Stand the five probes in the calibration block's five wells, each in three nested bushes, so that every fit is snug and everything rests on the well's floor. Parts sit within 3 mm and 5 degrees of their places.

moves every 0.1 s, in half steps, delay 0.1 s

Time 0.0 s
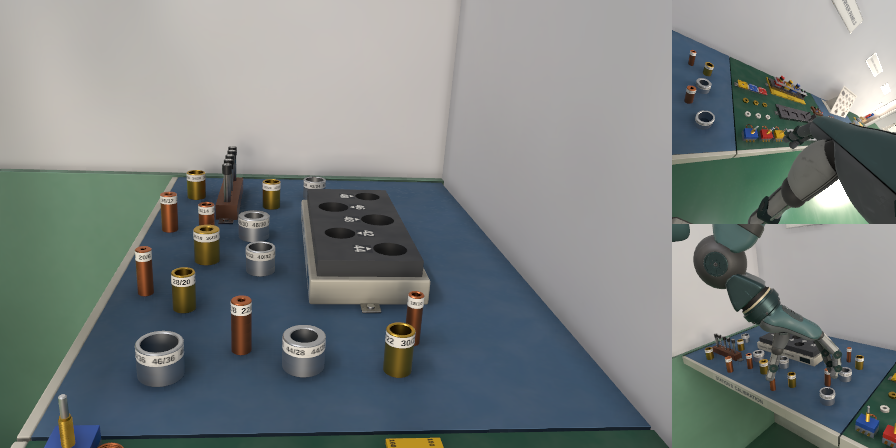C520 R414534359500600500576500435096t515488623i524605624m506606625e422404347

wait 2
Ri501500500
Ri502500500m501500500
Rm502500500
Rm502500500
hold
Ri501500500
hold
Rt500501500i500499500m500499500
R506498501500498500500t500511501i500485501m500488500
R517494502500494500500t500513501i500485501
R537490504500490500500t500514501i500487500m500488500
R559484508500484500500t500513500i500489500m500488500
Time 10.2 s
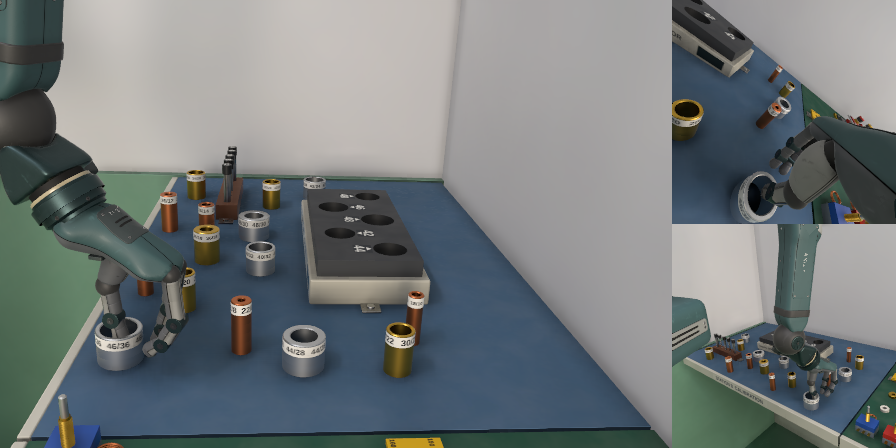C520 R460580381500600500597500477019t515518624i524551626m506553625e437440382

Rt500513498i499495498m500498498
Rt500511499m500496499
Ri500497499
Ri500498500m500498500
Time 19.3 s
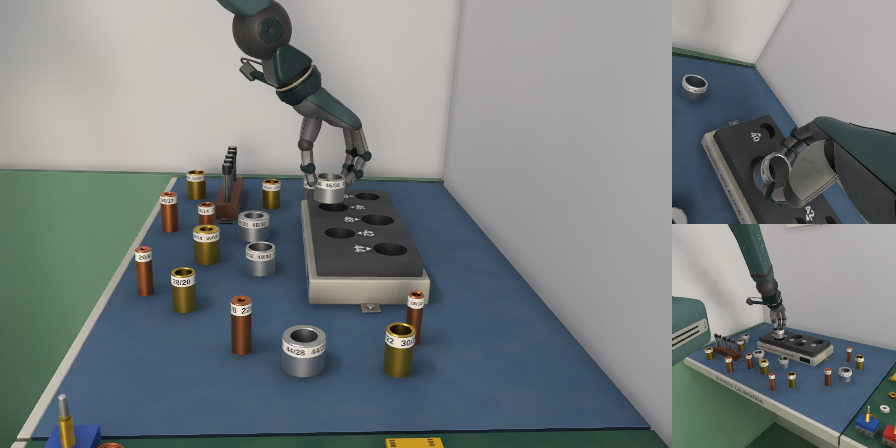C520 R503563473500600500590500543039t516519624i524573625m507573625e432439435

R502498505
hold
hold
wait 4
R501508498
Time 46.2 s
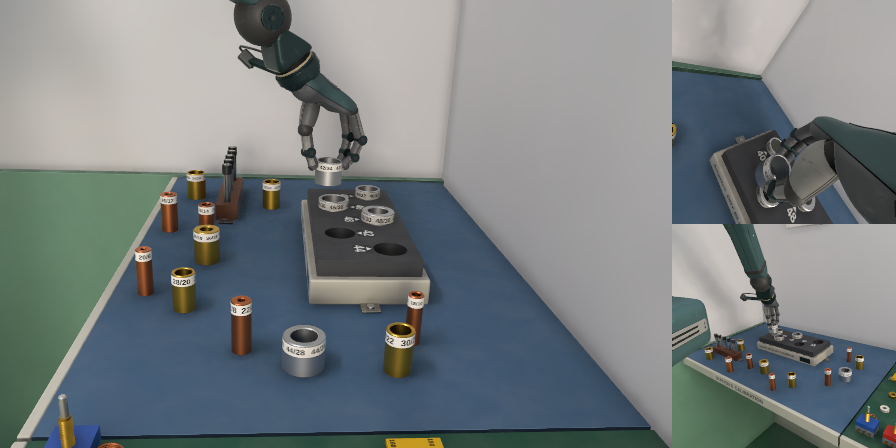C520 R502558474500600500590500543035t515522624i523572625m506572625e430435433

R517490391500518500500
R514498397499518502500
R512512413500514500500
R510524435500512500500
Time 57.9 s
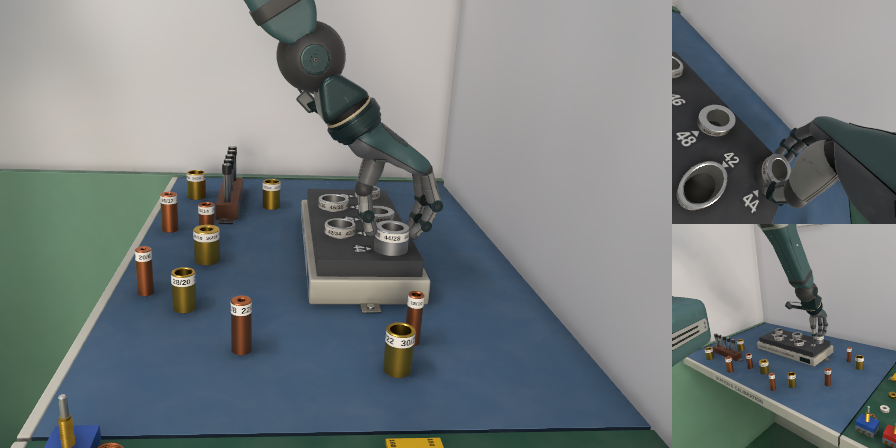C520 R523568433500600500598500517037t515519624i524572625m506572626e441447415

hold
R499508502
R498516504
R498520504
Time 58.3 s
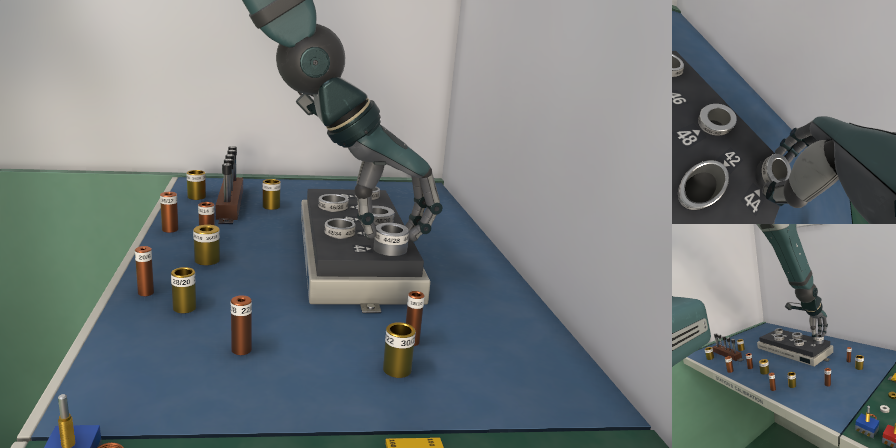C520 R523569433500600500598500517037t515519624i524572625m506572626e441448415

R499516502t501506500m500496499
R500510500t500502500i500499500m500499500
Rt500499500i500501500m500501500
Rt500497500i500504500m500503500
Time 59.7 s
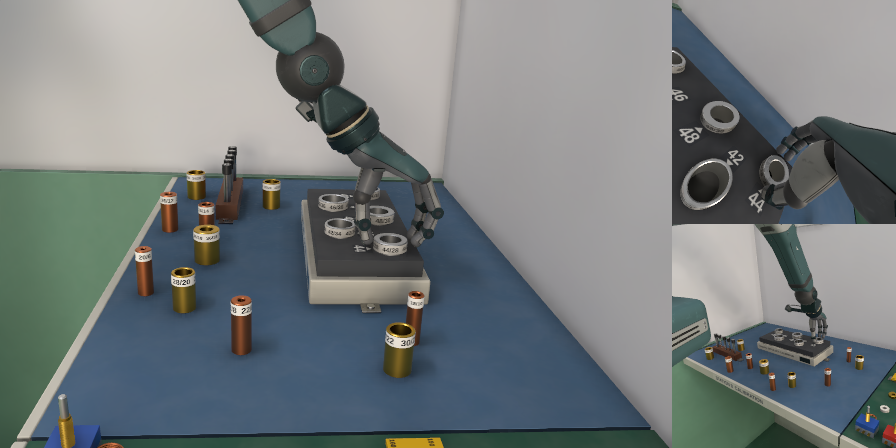C520 R523569433500600500599500517043t515517625i524575625m506576625e441446414

R499472425500512500500t500503499i500499500m500498500
R496490405500516500500t500500499i500501500m500501500
R494504395500518500500t501500500i500499500m500499500
R494510391499518502500t500499500
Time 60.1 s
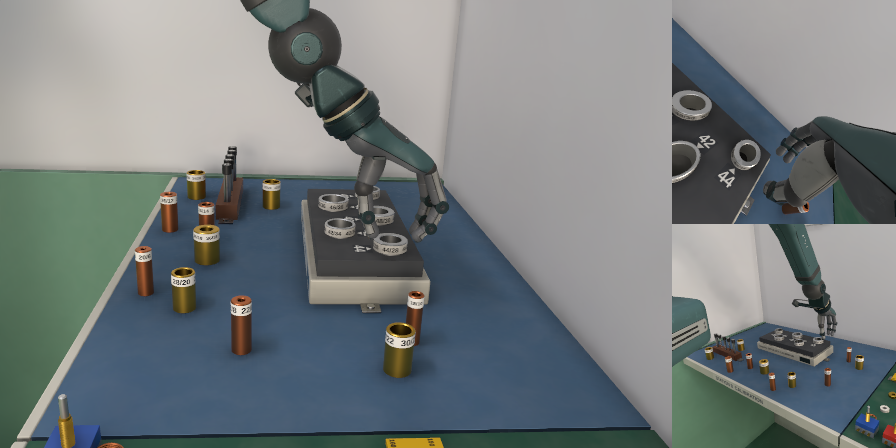C520 R522564417501600500600499507039t515520624i524575625m506574625e440442405

R497512390499518502500m500499500
R497514394500518500500
R496512410500516500500
R496508426500514500500
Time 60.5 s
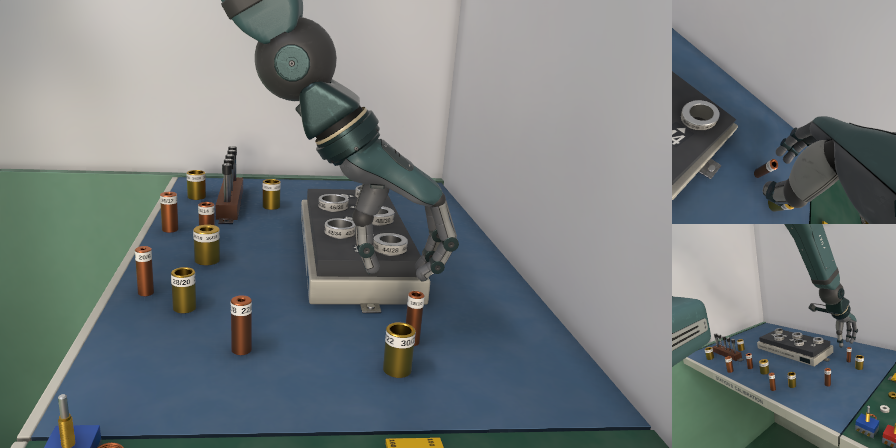C520 R522567395500600500600500494038t515520624i524573625m506573625e441443395

R498504449
R499504468500504500500
R498502483500502500500
R499500493
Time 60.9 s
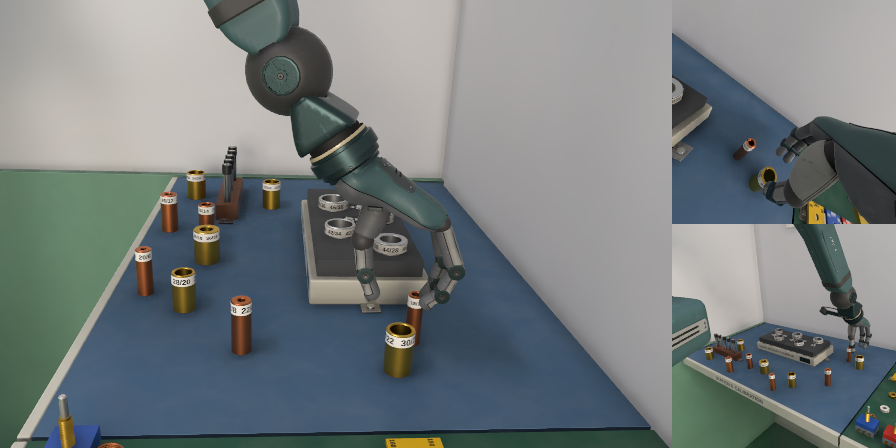C520 R521568386500600500599500489038t515520624i524573625m506573625e441444391

hold
hold
hold
R502508501
R503520499
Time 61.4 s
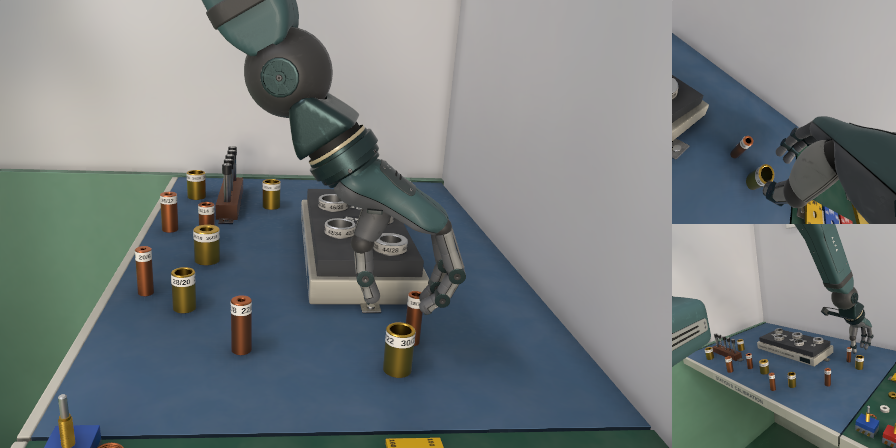C520 R521568386500600500599500488038t515520624i524573625m506573625e441444391

R503534499
R503542499
R503534499
R500524500
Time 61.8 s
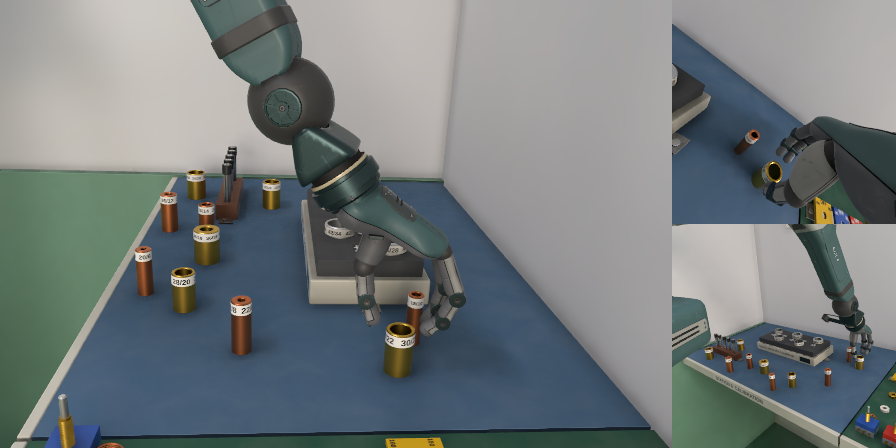C520 R522576385500600500599500488038t515520624i524573625m506573625e442451391

hold
hold
hold
R500500500t500504500i500496500m500495500
hold
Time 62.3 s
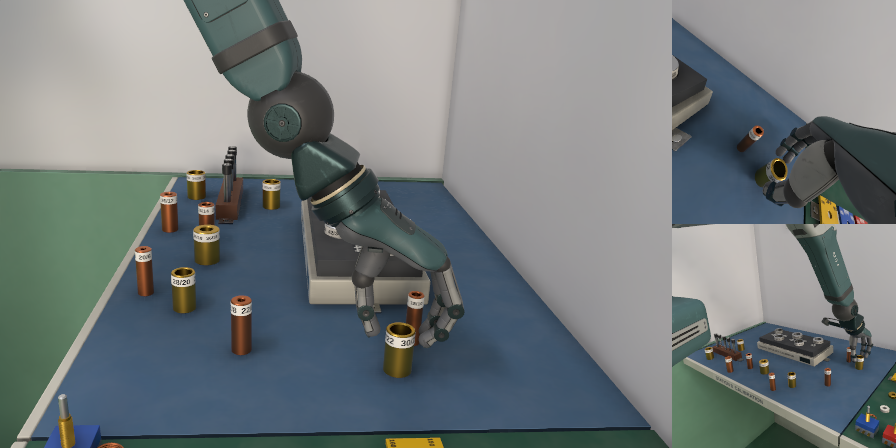C520 R522577385500600500599500488038t515520624i524573625m506573625e443452391

Ri500496500m500495500
Rt500503500i500496500m500495500
Rt500503500i500496500m500495500
Rt500503500i500496500m500498500
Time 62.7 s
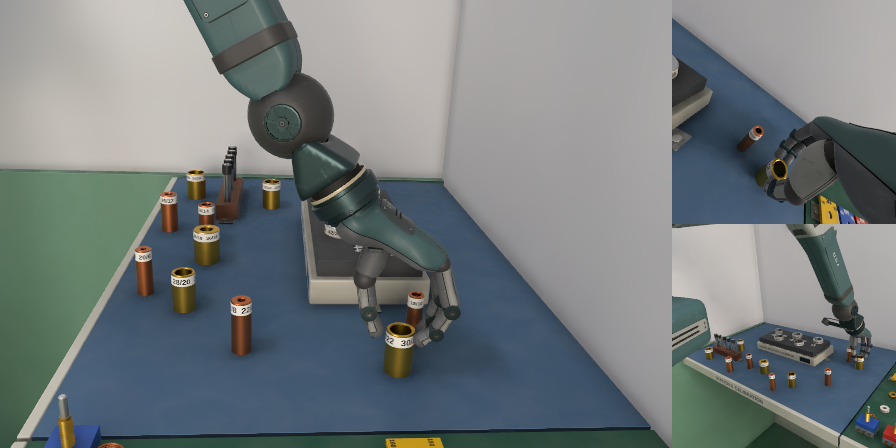C520 R522577385500600500599500488028t515524624i524567625m506566625e443452391

Rt500504500i500496500m500501500
Rt500499500i500496500
Rt500501500i499500500m500498499
Rt500505499i499498499m500496499
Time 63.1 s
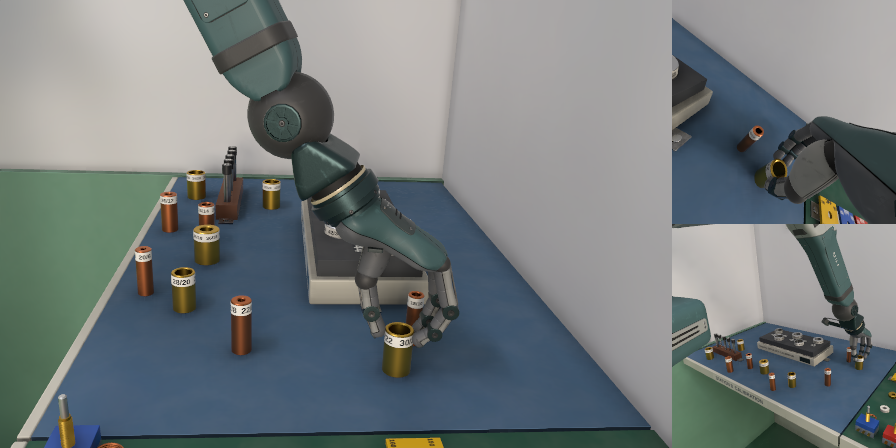C520 R522577385500600500599500488025t515525624i524564626m506566625e443452391

Rt501507499m500496499
Rt500505499
Rt500506499
Rm500497499
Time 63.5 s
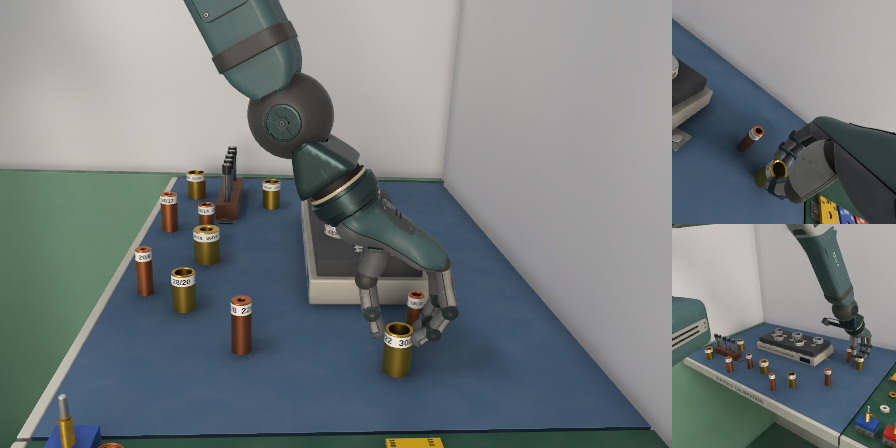C520 R522577385500600500599500488023t515526624i523565625m506565625e443452391

Rt500507498i500497499
Ri500496499m500496499
Rt500507499
R500494500t500508499m500495499
R500482500
R500462504t501509498
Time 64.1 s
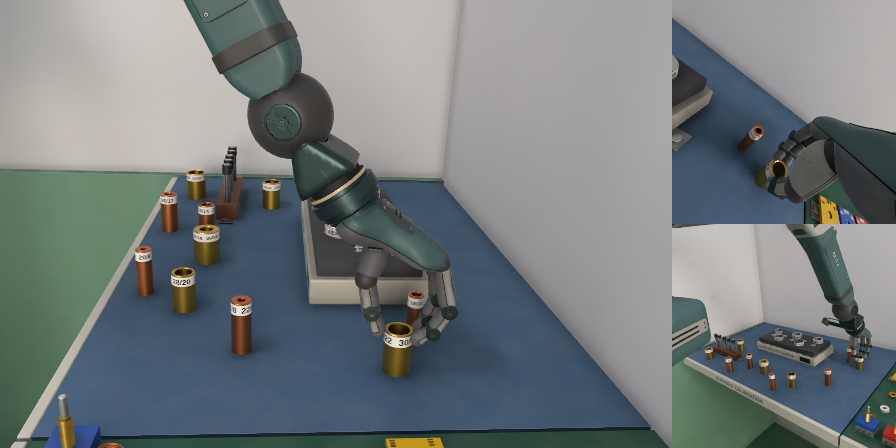C520 R522576385500600500599500488023t515526624i524564625m507564625e442451391

R499442511500498500500
R500428525500496500500m499495498
R500428543500492500500t501510498i499496499m499494498
R499440565500488500500
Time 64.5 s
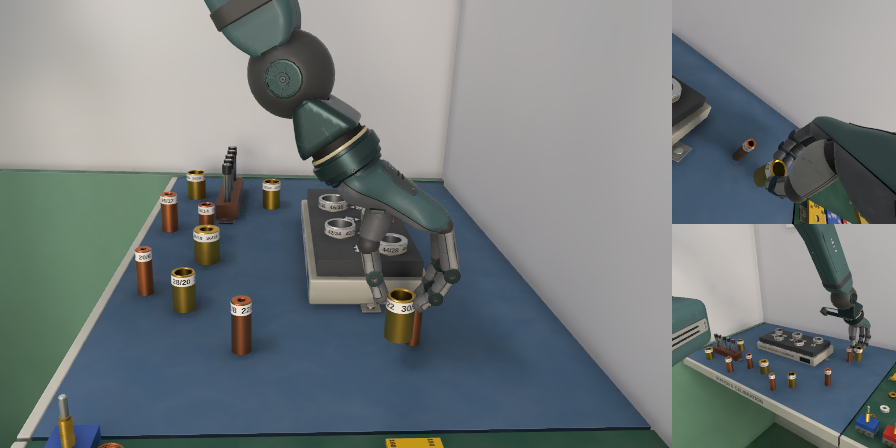C520 R522564389500600500600500490023t516527624i524564625m506564626e439440394

R499460588500484500500
R498478603500482500500
R499488613500480500500
R497494616502480501500
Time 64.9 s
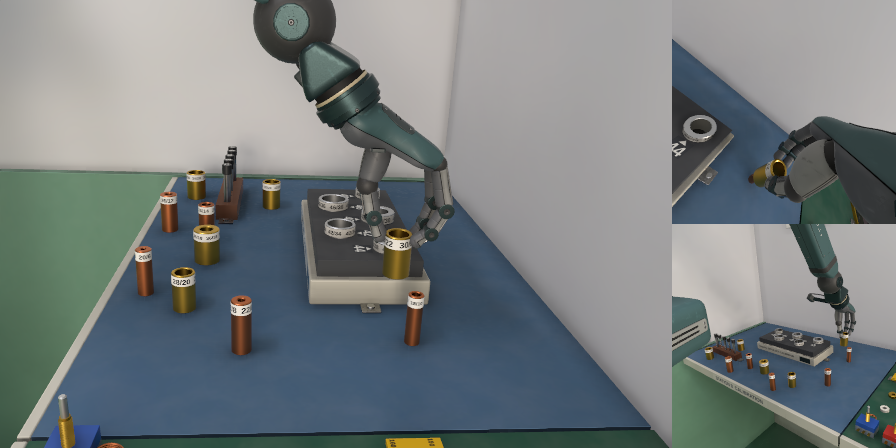C520 R522557407501600500600499502022t516527624i524564625m506564626e438435403

R499496617502480501500
R499496617500480500500
R496496618500480500500
R496496618500482500500
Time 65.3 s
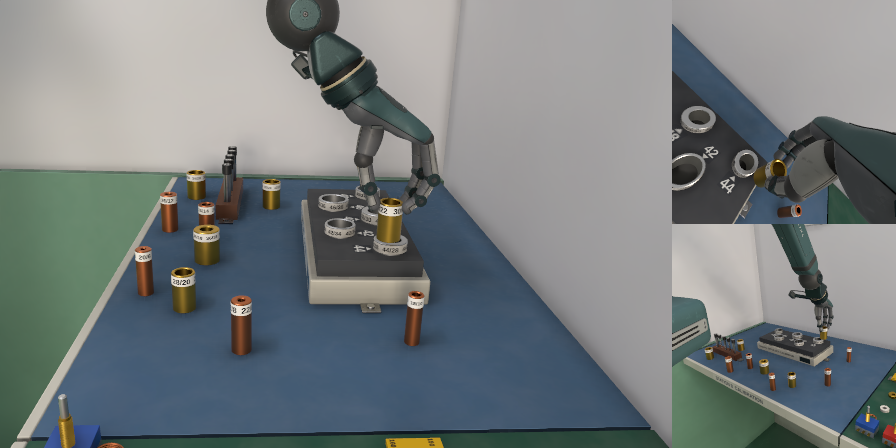C520 R521556431500600500599500517022t516527624i524564625m506564626e437436415

R498494614500482500500t499510497
R497494605500484500500
R498496589500486500500
R497498566500490500500
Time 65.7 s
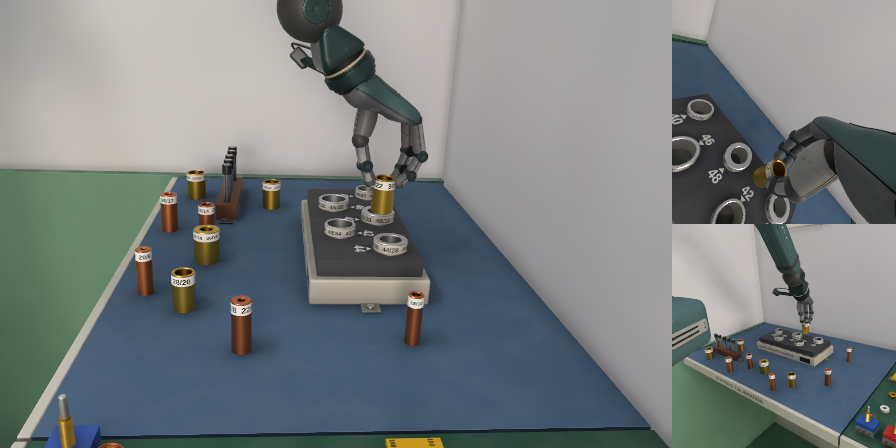C520 R521555453500600500596500529022t515527624i524564625m506564626e436439424

R499498545501494498500
R499496524
R499498511500498500500
hold
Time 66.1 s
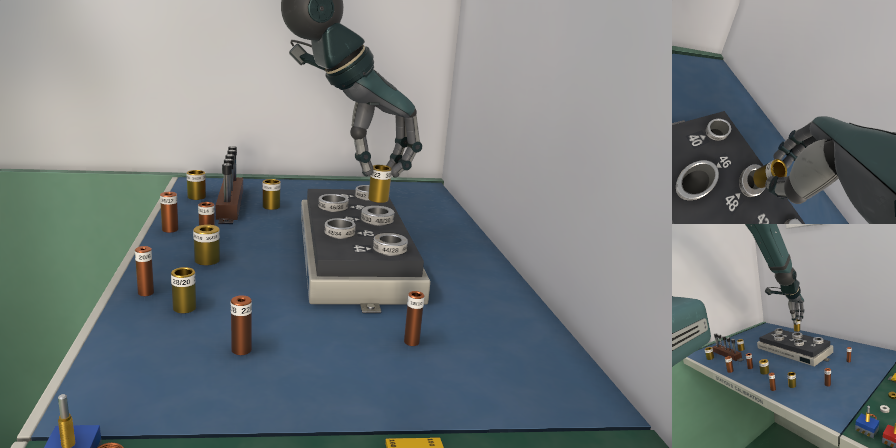C520 R520555461500600500594500533022t515527624i524564625m506564626e435440427

hold
hold
hold
R500508500
R503518499
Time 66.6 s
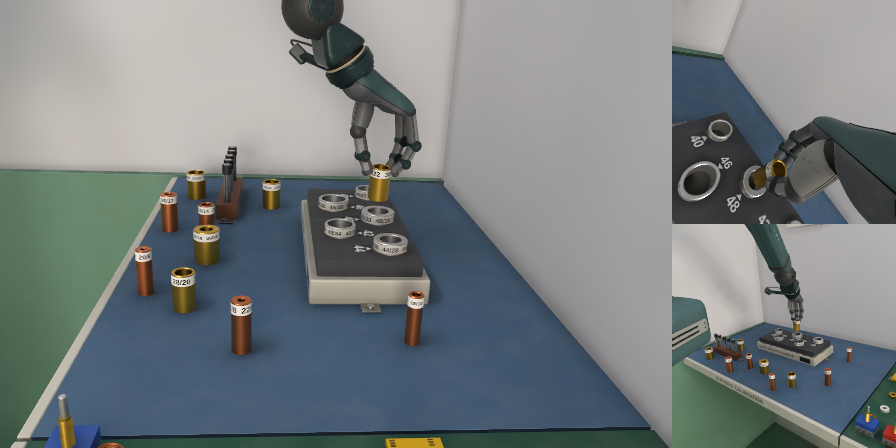C520 R520555461500600500594500534022t515527624i524564625m506564626e435441427

R503524499
R501520498
R499514497
R498512499
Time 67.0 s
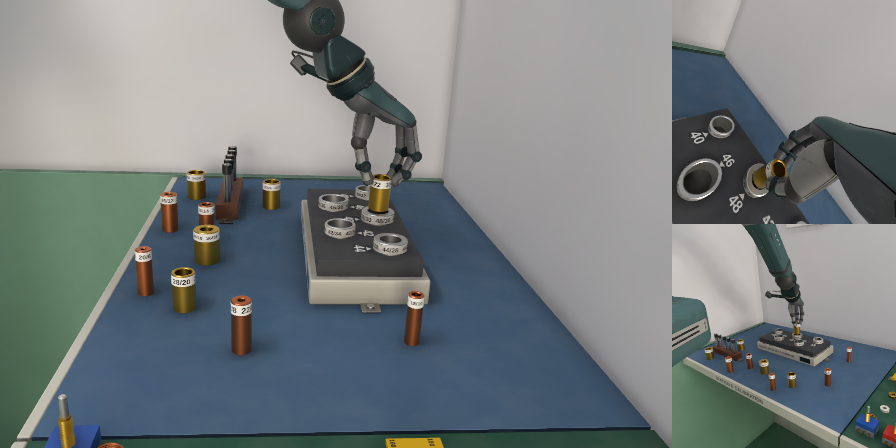C520 R521559461500600500594500534022t515527624i524564625m506564626e437444428

hold
R500502500
hold
hold
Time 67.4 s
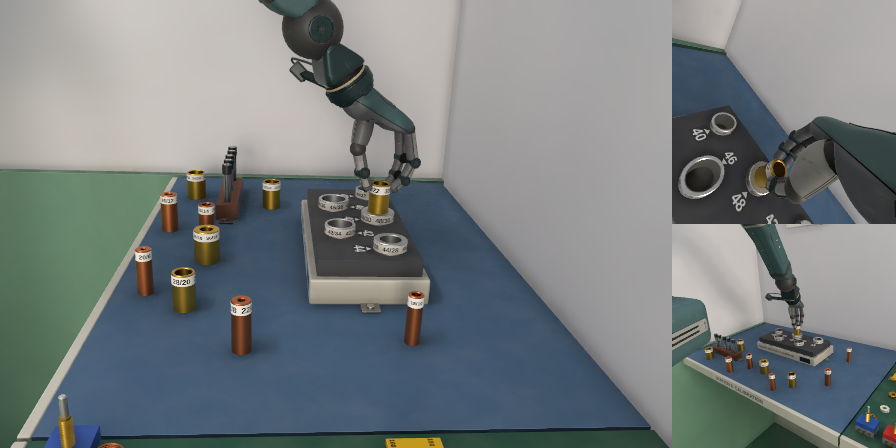C520 R521561461500600500594500533022t515527624i524564625m506564626e437445428

R499506502
R498516504
R498526504
R499532502
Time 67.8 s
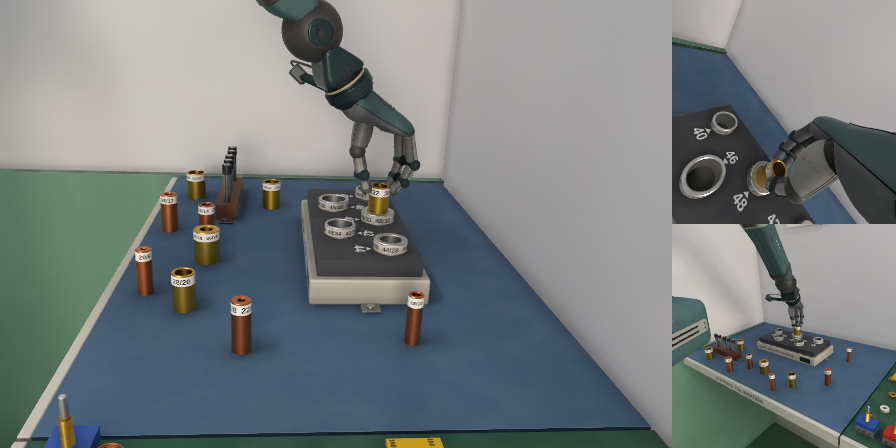C520 R520563462500600500594500534022t515527624i524564625m506564626e437447428

R500528500
R500520500t501507499i500497500m500495498
R500508500t500502500i500499500m500498500
Rt500499500i500501500m500501500
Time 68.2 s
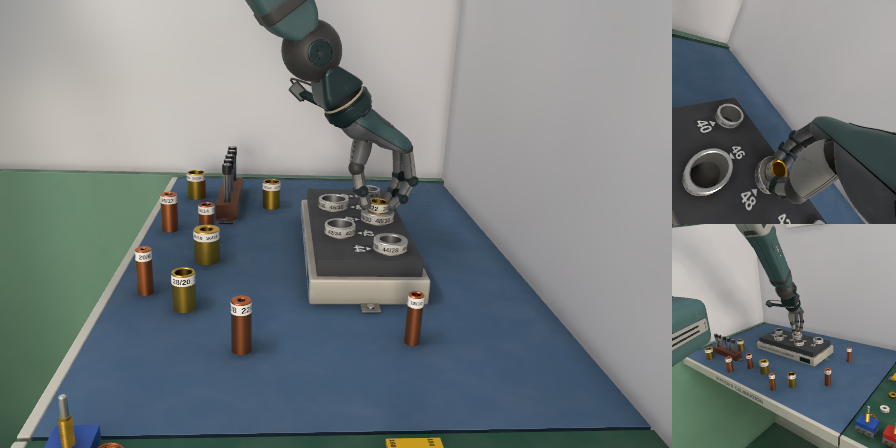C520 R521568462500600500594500534023t515526624i524564625m506564626e438451428

Rt500497500i500504500m500504500
Rt500496500i500505500m500505500
hold
Rt500500499
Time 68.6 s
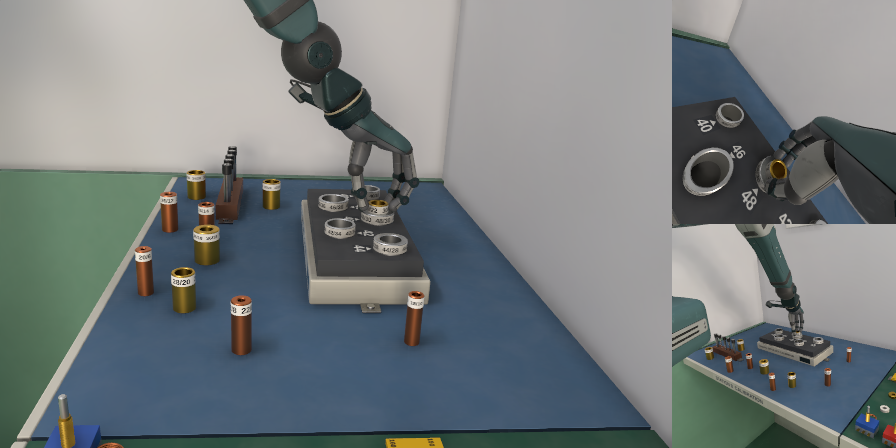C520 R520568462500600500594500534030t515523624i524568625m506568626e438451428

Rt500501500m500502500
Rt500501500
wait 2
R500488500
R494478499t500495500i500506500m500507500
R472470494
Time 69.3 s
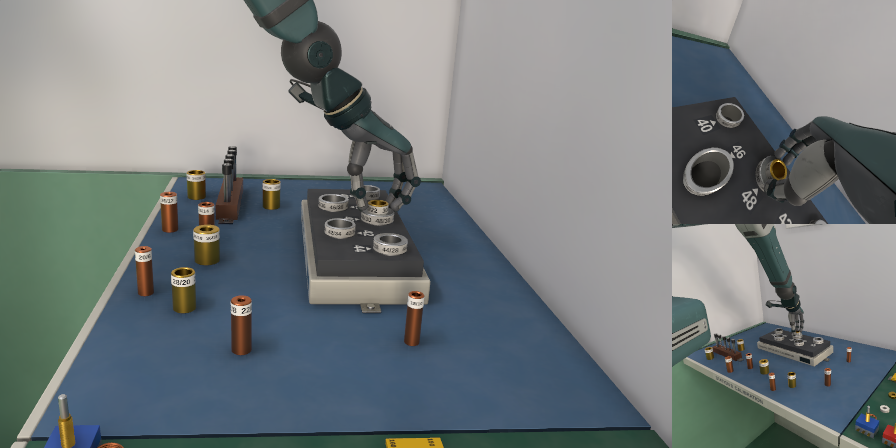C520 R520567462500600500594500534032t515523624i524570625m506570626e438449428

R443472488t500495500i500505500m500505500
R418482484500498500500
R401498482i500501500
R395508481500496500500
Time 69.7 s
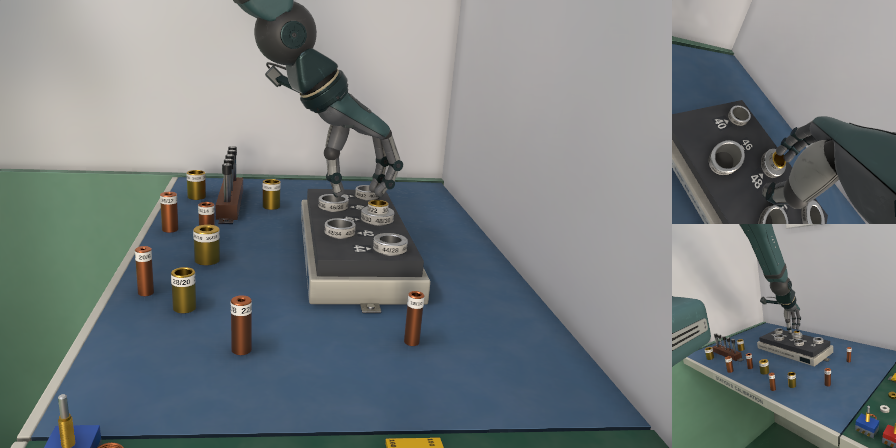C520 R507562459501600500594499534043t515518624i524576625m506577626e433436428

R393512480
R391514479499496502500
R391514479499496502500
R393512480499496502500
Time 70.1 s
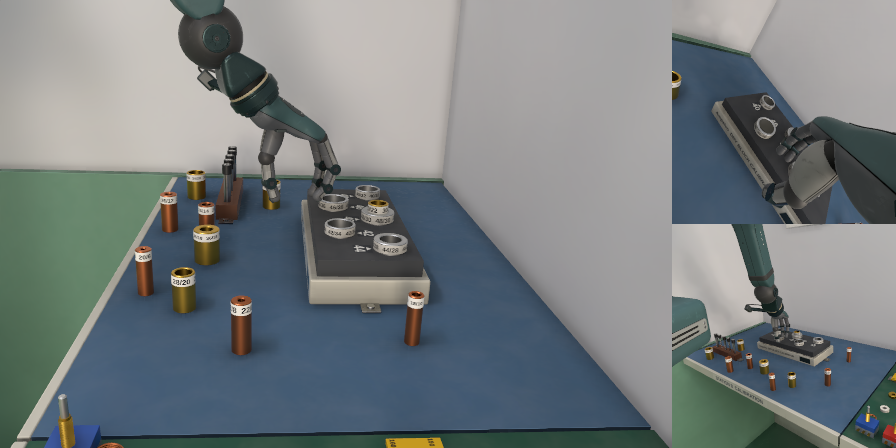C520 R485565454501600500593499537044t515517624i524576625m506577626e430430428

R398512480499496502500
R412510483499496502500
R430508488
R452506493500498500500
